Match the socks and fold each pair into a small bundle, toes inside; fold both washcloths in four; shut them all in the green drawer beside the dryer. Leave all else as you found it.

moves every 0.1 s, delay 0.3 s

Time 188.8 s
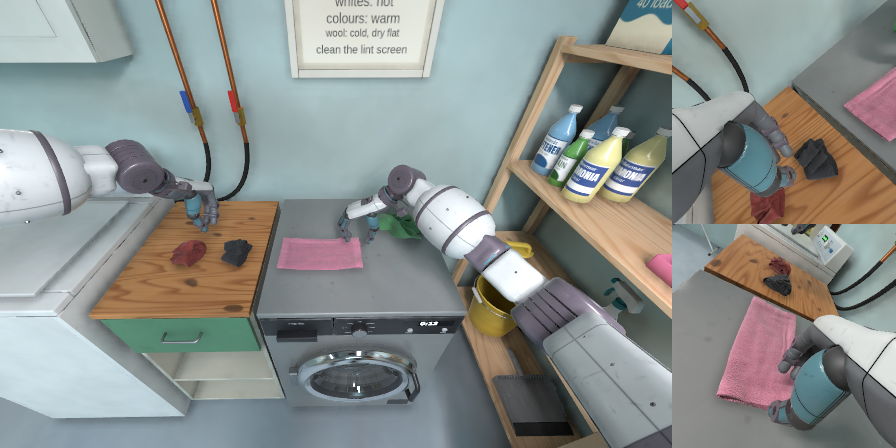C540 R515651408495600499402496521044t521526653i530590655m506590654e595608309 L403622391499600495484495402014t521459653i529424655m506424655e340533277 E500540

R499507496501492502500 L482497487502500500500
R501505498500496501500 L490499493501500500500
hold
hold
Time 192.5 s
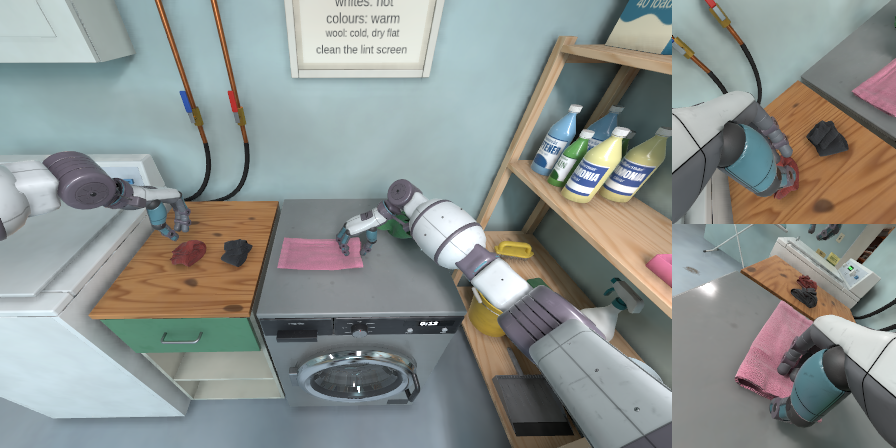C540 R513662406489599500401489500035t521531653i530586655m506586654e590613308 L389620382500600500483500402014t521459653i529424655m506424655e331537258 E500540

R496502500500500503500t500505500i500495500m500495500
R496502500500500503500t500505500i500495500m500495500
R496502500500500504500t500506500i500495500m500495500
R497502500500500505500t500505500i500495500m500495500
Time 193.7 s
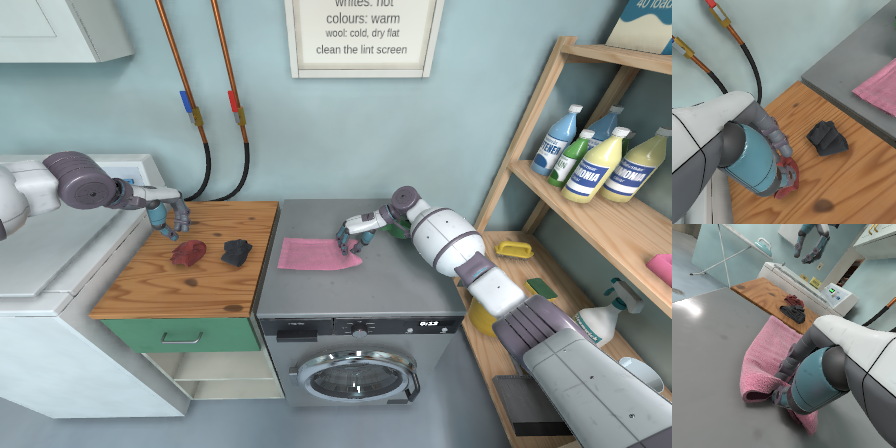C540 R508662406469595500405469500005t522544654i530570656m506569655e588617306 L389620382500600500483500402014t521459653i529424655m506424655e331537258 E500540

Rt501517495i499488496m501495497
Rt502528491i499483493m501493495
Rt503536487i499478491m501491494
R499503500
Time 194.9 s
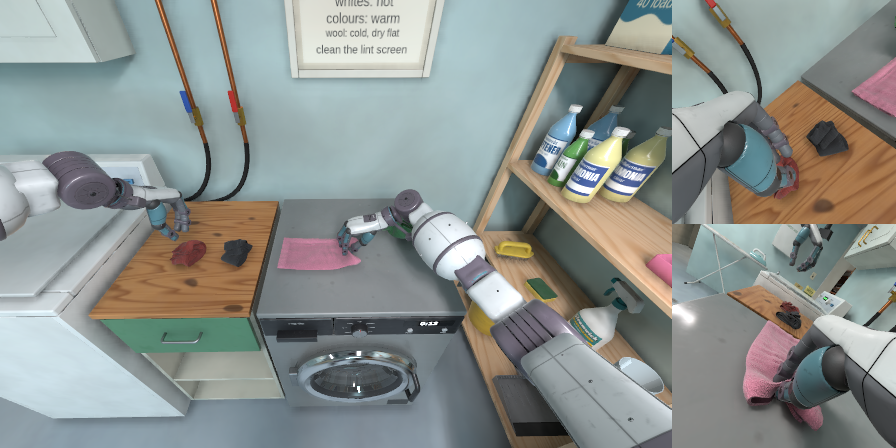C540 R507662406465594500406465500000t519550654i529567656m505565654e587619305 L389620382500600500483500402014t521459653i529424655m506424655e331537258 E500540

R493481500500500489500i490484493
R491482500500500489500m501489495
R489483500499500489500i493482492
R488484500499500491500
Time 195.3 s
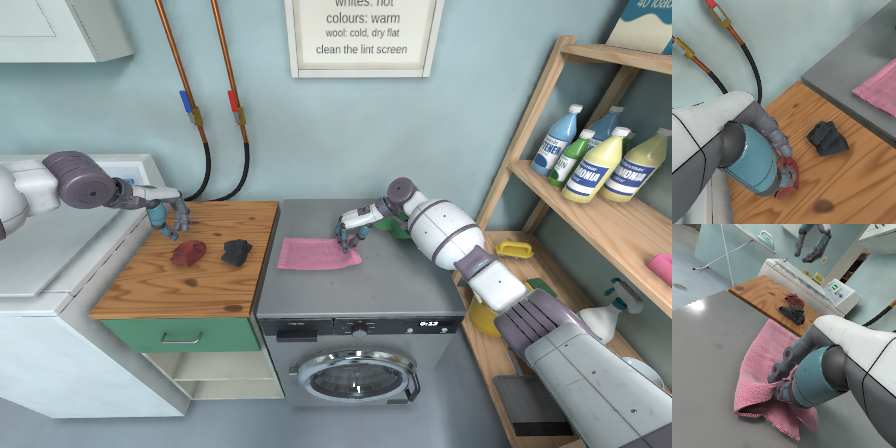C540 R506655406478598501402478500000t521550654i537563655m505566655e589615308 L389620382500600500483500402014t521459653i529424655m506424655e331537258 E500540

R490488500500500493500
R494493500500500495500t504531487
Ri490484493 L500500500
hold
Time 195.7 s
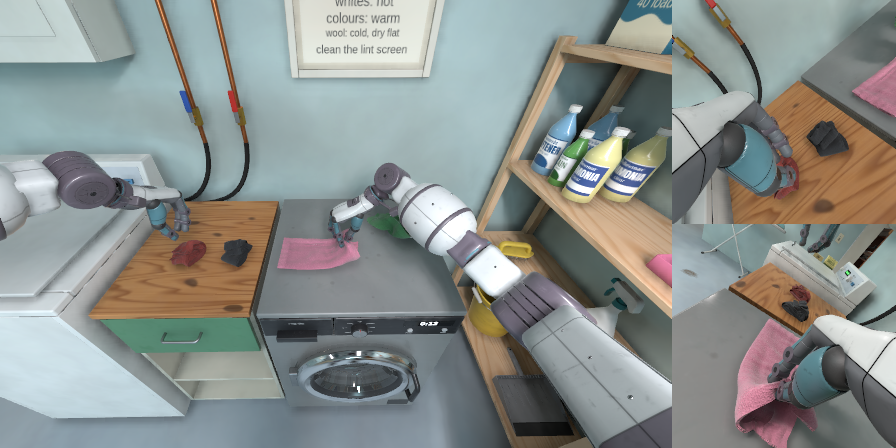C540 R503649406492600500400492501000t521550654i539562655m505565655e587609312 L390620382500600500483500402014t521459653i529424655m506424655e331537258 E500540

hold
Ri494481492
Ri495481491
R501501500500500501500i496480491
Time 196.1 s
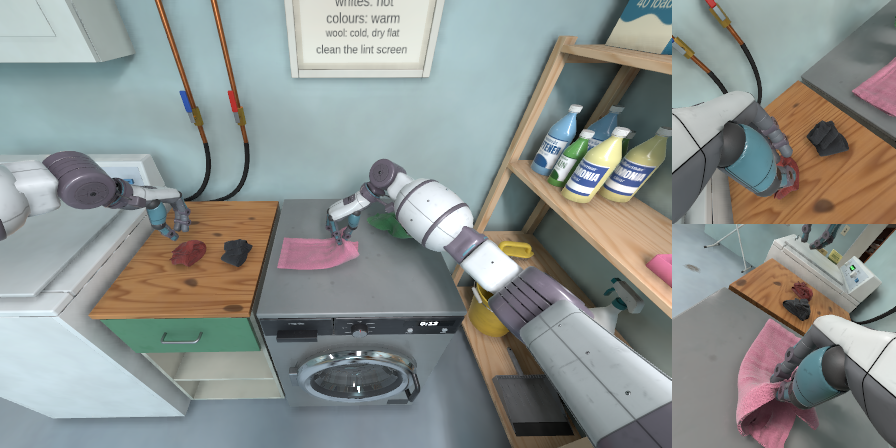C540 R502648406495600500400495501000t519550654i534564655m505565655e586607314 L389620382500600500483500402014t521459653i529424655m506424655e331537258 E500540

R504503500500500504500
R508506500500500508500
R512509500500500512500i493481491
R515511500500500515500i492482492
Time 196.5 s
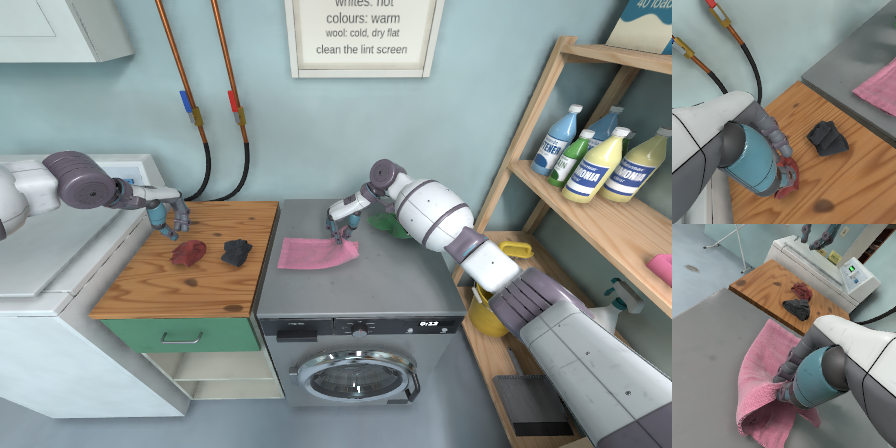C540 R502648406494600500400494501000t518550654i533565656m504566655e587607314 L389620382500600500483500402014t521459653i529424655m506424655e331537258 E500540

R515513501500500516500
R515514501500500515500i490485493e505515487
R513513501500500515500e503513488
R514514500500500515500i492483493
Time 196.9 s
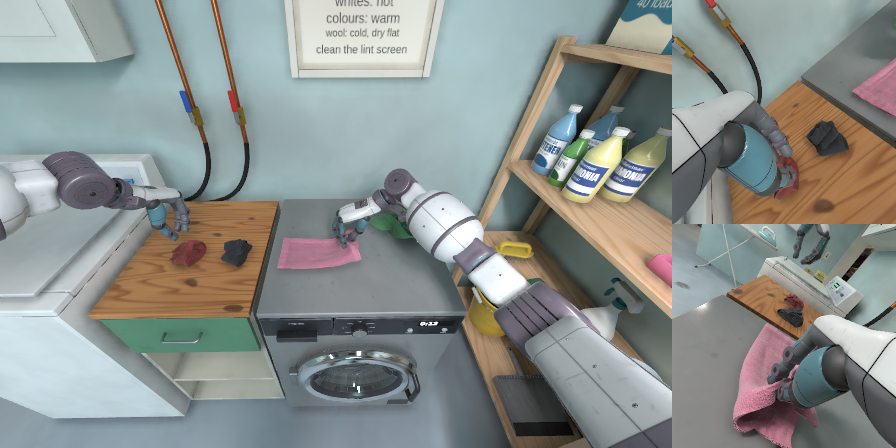C540 R506651406477597500403477501000t520550654i539562655m505567656e589612309 L389620382500600500483500402014t521459653i529424655m506424655e331537258 E500540

R513514500500500515500i497480491
R512514500500500513500
R508511501500500510500
R505507501500500507500
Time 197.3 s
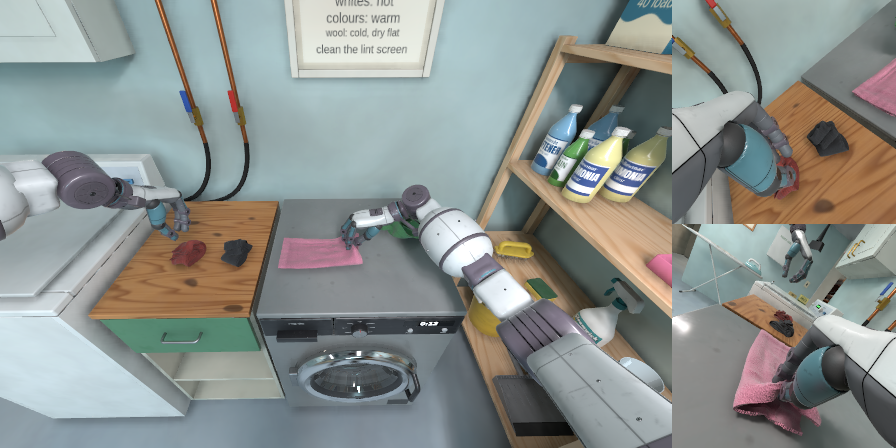C540 R511656406457590500410457500000t517551653i532564655m504567656e590618304 L389620382500600500483500402014t521459653i529424655m506424655e331537258 E500540

hold
hold
hold
hold
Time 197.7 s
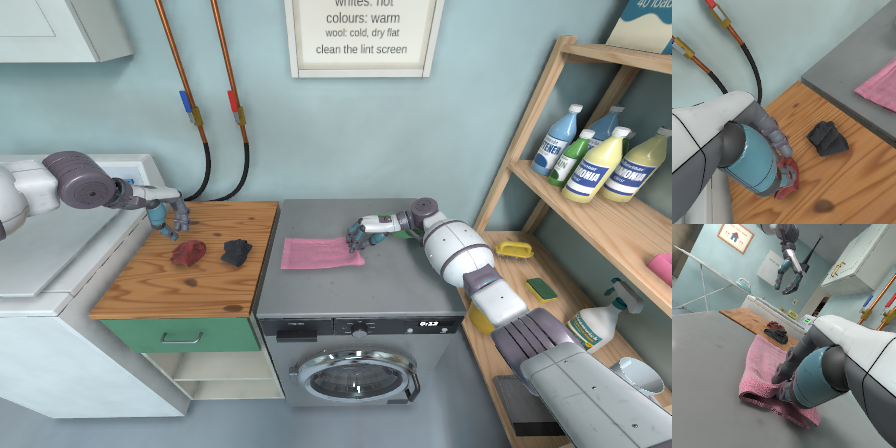C541 R513660406445584500416445500000t517551653i532564655m504567656e587622302 L389620382500600500483500402014t521459653i529424655m506424655e331537258 E500540

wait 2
R499499500t507527489i497482492m502489494
R498498500t506513494i497493496m502496496
R498498500t505496499i498509500m502505498
R498498500t504489500i498510499m502508498
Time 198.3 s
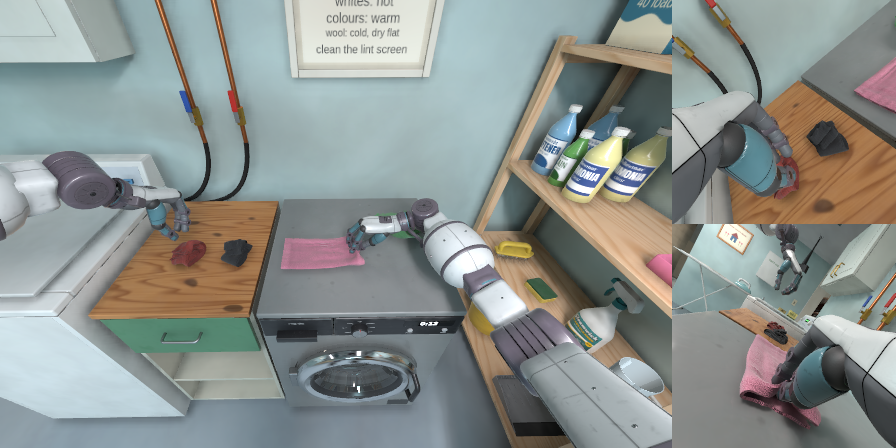C540 R513660406446584500416446500000t517551653i532564655m504567656e587622302 L389620382500600500483500402014t521459653i529424655m506424655e331537258 E500540

R497498500t506487501i498512500m501507499
R498498500t503488501i498508499m501506500
R504499500t501496500m500503500
R511499500t499500500
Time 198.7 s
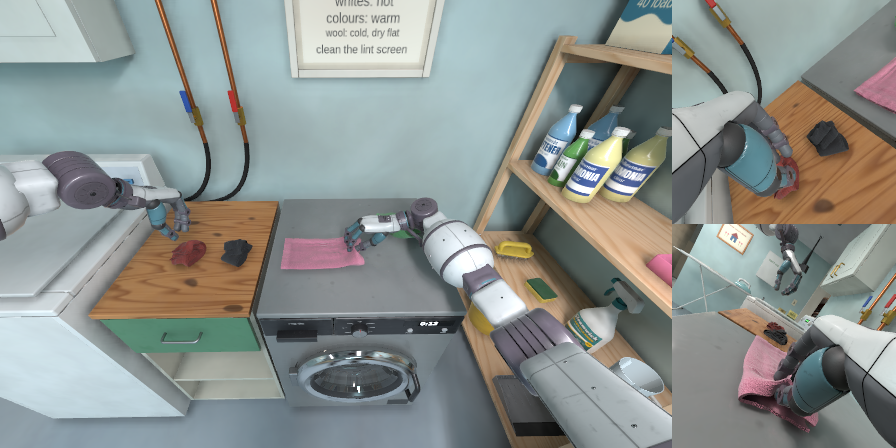C540 R512659406446584500416446500008t520545653i531572655m506574654e587622302 L389620382500600500483500402014t521459653i529424655m506424655e331537258 E500540

R515499500t499503500i500502500
R515499500t500506499i500498500m500499500
R513496500500500497500t501511497i500494499m500497499
R511492500500500493500t501514496i500491498m500495499
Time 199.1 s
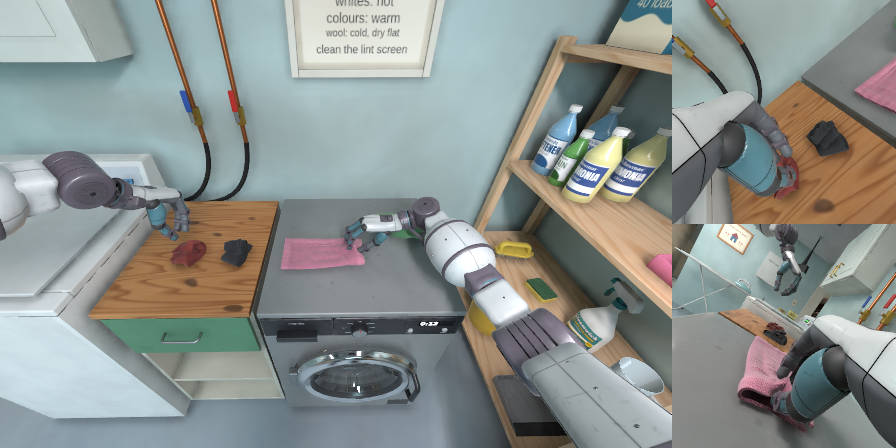C540 R515659406446584500416446500020t522538653i529579654m506578654e588622302 L389620382500600500483500402014t521459653i529424655m506424655e331537258 E500540

R509488500500500491500t501509497m500497499
R509488499500500491500t500504499i500497499
R503486499500500490500t500500501i500499500
R499484500500500488500t500498501i501500500
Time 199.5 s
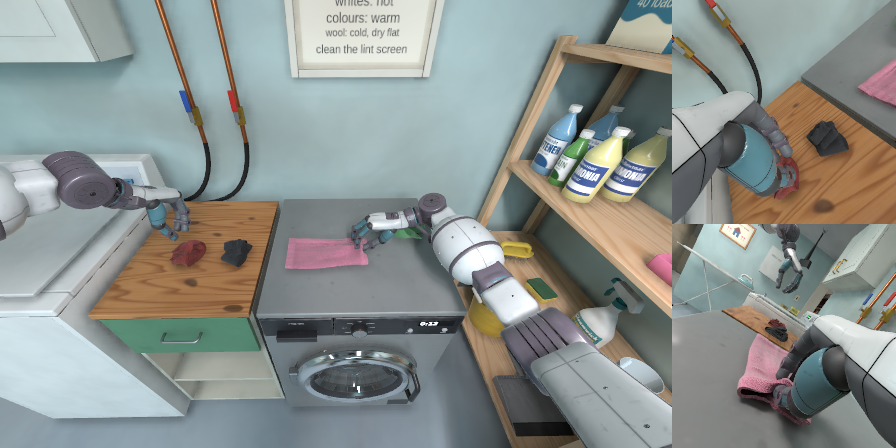C541 R520657406451587500413451500004t522550650i529573653m506575653e591620302 L389620382500600500483500402014t521459653i529424655m506424655e331537258 E500540

R494482501500500488500t500497501i500501501m500500501
R494483500500500488500e507483510
R496489500500500492500t499497501i500501501m500501501
Rt499497501
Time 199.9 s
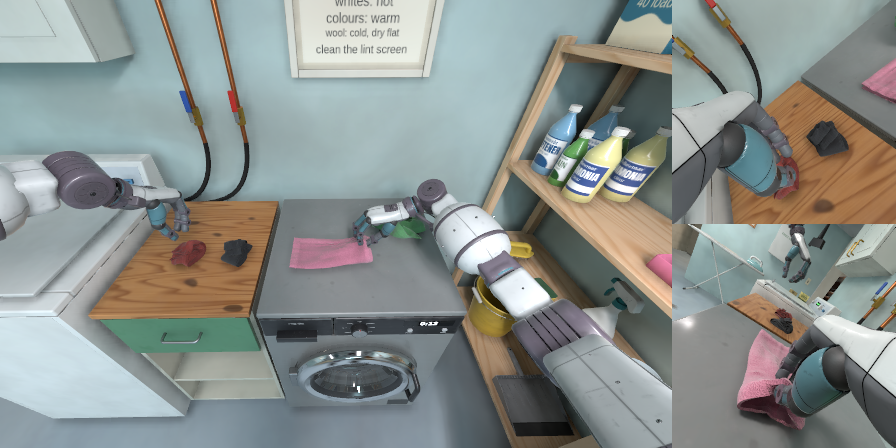C540 R521651406464593500407464501005t522549651i530573653m506574653e596616303 L389620382500600500483500402014t521459653i529424655m506424655e331537258 E500540

Ri500501500
R500500500
Rt500495501i500501500m500501500
hold
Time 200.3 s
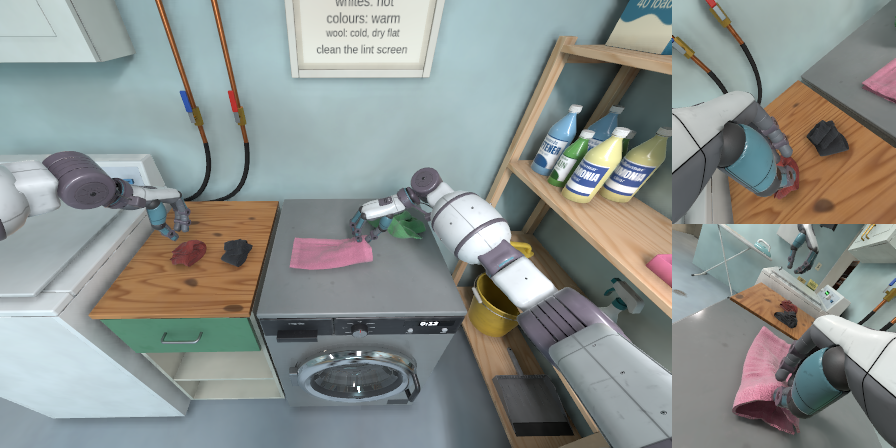C540 R521648406473596500404473501009t522545652i530575654m506575654e598611306 L389621382500600500483500402014t521459653i529424655m506424655e331537258 E500540

hold
R498500500t500496500i500502500m500502500
R495500500500500499500t500494500i500506500m500506500
R492500500500499498500t500491500i500509500m500509500
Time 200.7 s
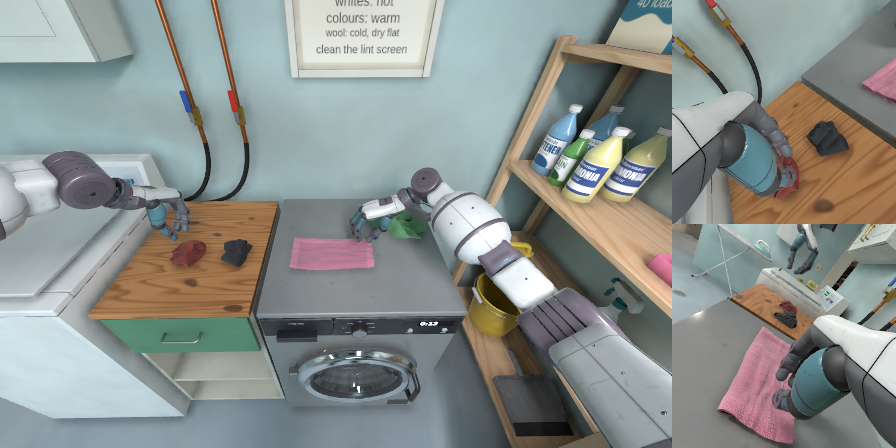C540 R521647406473596500404473501014t521541653i530575654m506576654e598611306 L389620382500600500483500402014t521459653i529424655m506424655e331537258 E500540

R489500501500499497500t500489500i500511500m500511500
R488501501500500496500t500489500i500511500m500511500
R487502500500500496500t500488500i500511500m500511500
R487502500500500496500t500488500i500511500m500511500
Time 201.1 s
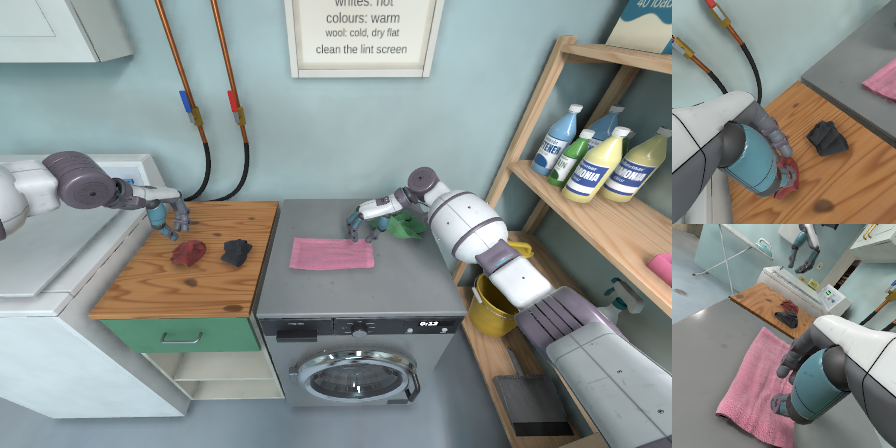C540 R518647406474597500403474500029t521534653i530582654m506583654e597611306 L389620382500600500483500402014t521459653i529424655m506424655e331537258 E500540

R487502500500500496500t500488500i500511500m500511500
R488503501500500496500t500488500i500512500m500511500
R488504500500500497500t500489500i500512500m500511500
R489504500500500497500t500489500i500511500m500511500
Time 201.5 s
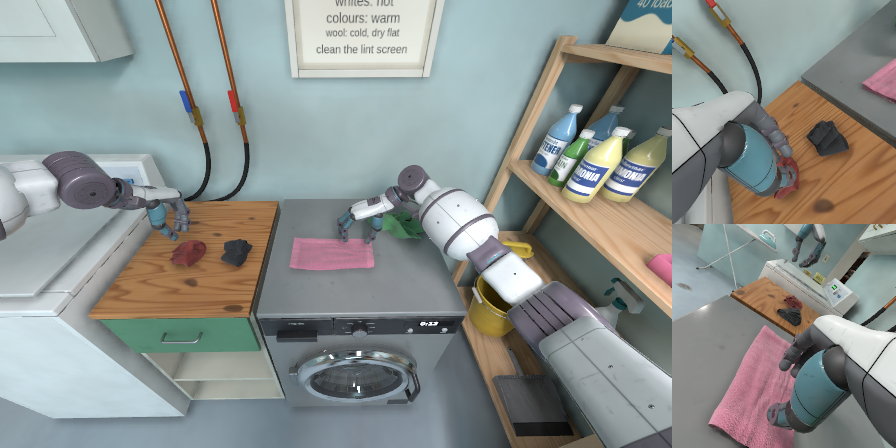C540 R513648406480598500402480500056t521520653i530596654m506597654e594610308 L389620382500600500483500402014t521459653i529424655m506424655e331537258 E500540

R489504500500500496500t500492500i500508500m500508500
R490504501500500496500
R491505501500500496500
R492505500500500496500
